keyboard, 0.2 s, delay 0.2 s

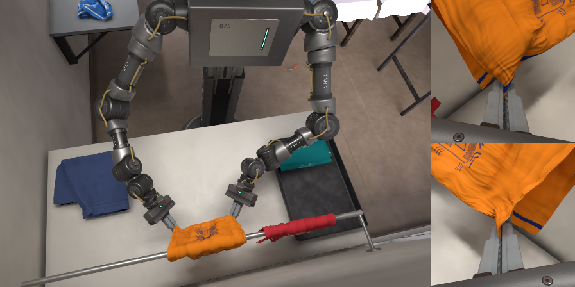R -74 1091 126, 63 38 -68, -53 -43 -73, 2. L 137 1091 168, -34 40 -85, -76 42 50, 3. Base. Camera 2089, 6 91 40, 100 -7 0

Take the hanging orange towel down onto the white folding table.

R> a4 r6 w17 i1 z2 L> a3 r7 w18 i1
